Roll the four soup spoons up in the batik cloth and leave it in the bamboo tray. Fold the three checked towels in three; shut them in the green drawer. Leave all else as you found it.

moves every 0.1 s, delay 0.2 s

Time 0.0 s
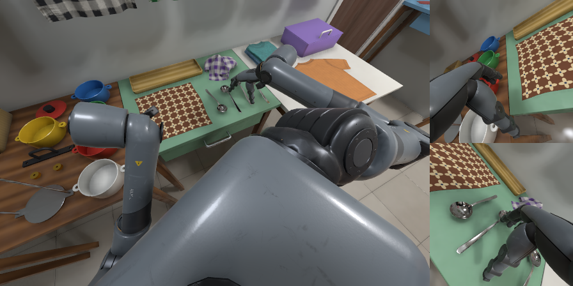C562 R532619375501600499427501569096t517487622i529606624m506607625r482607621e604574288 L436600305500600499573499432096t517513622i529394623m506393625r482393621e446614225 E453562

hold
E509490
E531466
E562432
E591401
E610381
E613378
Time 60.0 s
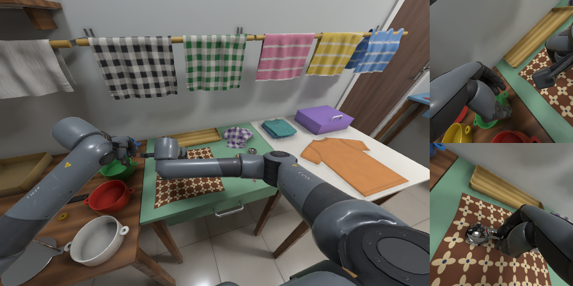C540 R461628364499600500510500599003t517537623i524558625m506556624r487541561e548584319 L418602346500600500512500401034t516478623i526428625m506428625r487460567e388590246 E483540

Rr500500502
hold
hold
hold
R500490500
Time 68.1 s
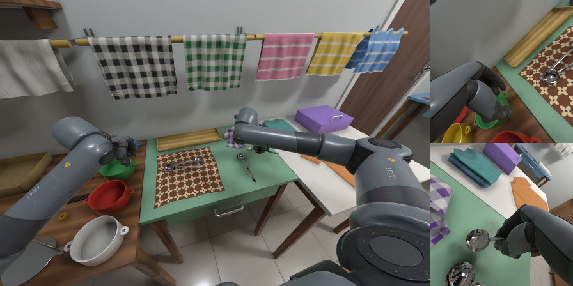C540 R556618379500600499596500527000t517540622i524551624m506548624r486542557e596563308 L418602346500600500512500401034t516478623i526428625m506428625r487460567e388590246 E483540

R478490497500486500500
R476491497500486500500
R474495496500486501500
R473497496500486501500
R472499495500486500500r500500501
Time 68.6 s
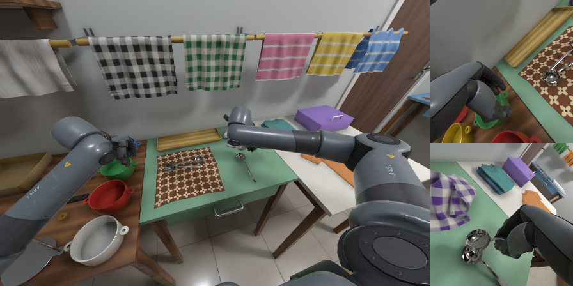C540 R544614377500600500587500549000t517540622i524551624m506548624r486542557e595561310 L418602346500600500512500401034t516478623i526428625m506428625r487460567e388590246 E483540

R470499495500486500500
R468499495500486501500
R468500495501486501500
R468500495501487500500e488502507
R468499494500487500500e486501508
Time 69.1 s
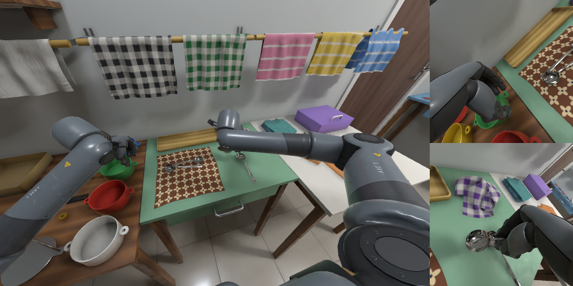C540 R528613375500600499571501570000t517540622i524551624m506548624r487542558e591563313 L418602346500600500512500401034t516478623i526428625m506428625r487460567e388590246 E483540

R468499494500487501500e485501508
R467500494500487501500
R468499495500487501500
R468499495500487500500
R467500494500488500500
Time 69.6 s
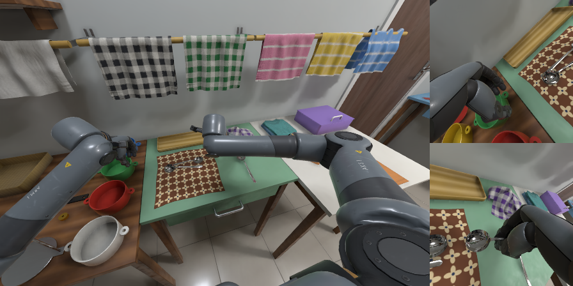C540 R510614372500600500552500586000t517540622i524551624m506548624r487542558e583565317 L418602346500600500512500401034t516478623i526428625m506428625r487460567e388590246 E483540

R467500494501488501500
R468499495501487501500
R468499495500487501500e484498506
R468499494500487501500
R467499494500487500500t501505499
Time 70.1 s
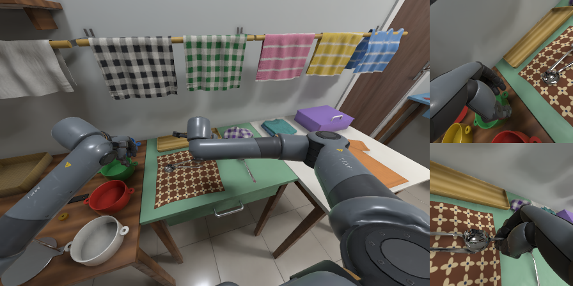C540 R492614370500600500530500595000t517540622i524551624m506548624r487542558e574567320 L418602346500600500512500401034t516478623i526428625m506428625r487460567e388590246 E483540

R468500495500488500500t500504499r500500499
R468501495501488501500
R469505495501490501500t501505499
R469508495500492501500
R472511496500493501500t501506498i500496499m500498499e479502502
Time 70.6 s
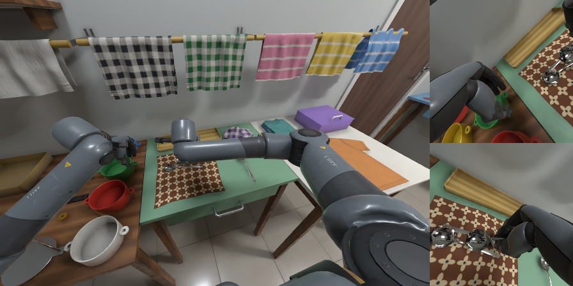C540 R475614368500600500507500600000t517540623i524551624m506548624r486542557e564567323 L418602346500600500512500401034t516478623i526428625m506428625r487460567e388590246 E483540

R476512496500494500500t501505498i500497499
R483509497500496500500t501506498i500496499
R489505498500497501500t501504499m500499499
R494502499i500497499
Ri500496499
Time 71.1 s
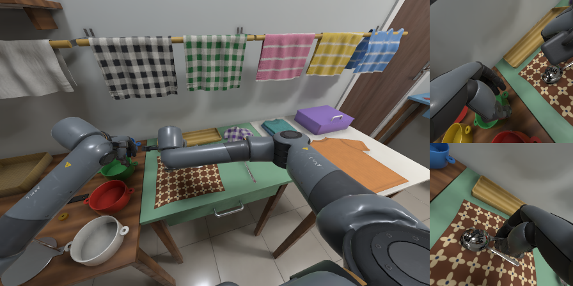C540 R462620366500600499496501600000t517541623i524551625m506548624r486542557e553569324 L418602346500600500512500401034t516478623i526428625m506428625r487460567e388590246 E483540

Rm500498500
hold
hold
R501501500t500506498i500496498m500498499
R500503500
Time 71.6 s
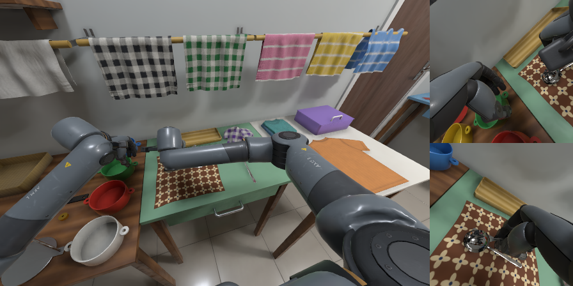C540 R461620366499600499495500600000t517540623i524551625m506548624r486542557e552569324 L418602346500600500512500401034t516478623i526428625m506428625r487460567e388590246 E483540

R500505500500501500500
R500505499r500500501
R500505499
R500506500500501500500
R501506500
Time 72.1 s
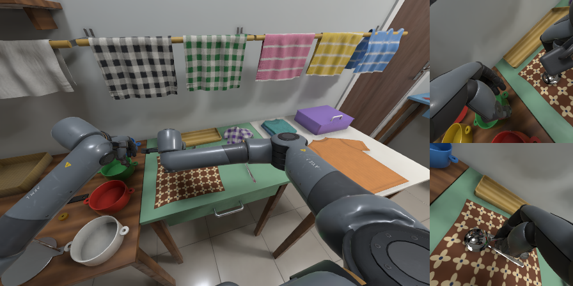C540 R461622366499600499496500600000t517540623i524551624m506548624r487542557e552570324 L418602346500600500512500401034t516478623i526428625m506428625r487460567e388590246 E483540

R501505500500501500500
R500505500
R500506499500501500500
R500505499
hold
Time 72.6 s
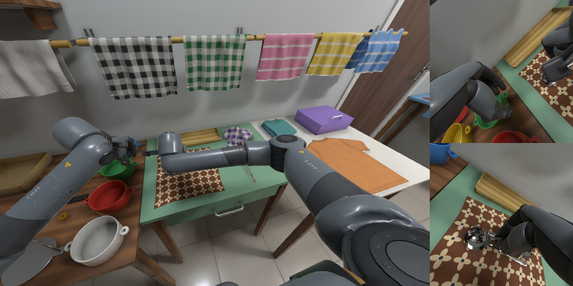C540 R461626366500600499498501600000t517540623i524551624m506548624r487542558e552572323 L418602346500600500512500401034t516478623i526428625m506428625r487460567e388590246 E483540

R500501500
hold
hold
hold
Rt501503499i500498499m500499499
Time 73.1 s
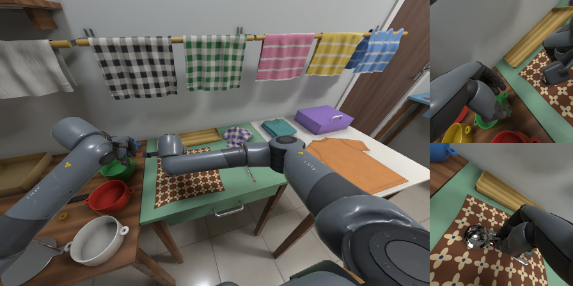C540 R461627366500600499498501600000t517540623i524551624m506548624r487542558e551573323 L418602346500600500512500401034t516478623i526428625m506428625r487460567e388590246 E483540

Rt500501500i500499500m500499500
Rt500499500i500501500m500501500
Rt500498500i500501500m500502500
Rt500498500i500502500m500503500
Rt500497500i500504500m500504500
Rt500491500i501510500m500513500r500499504
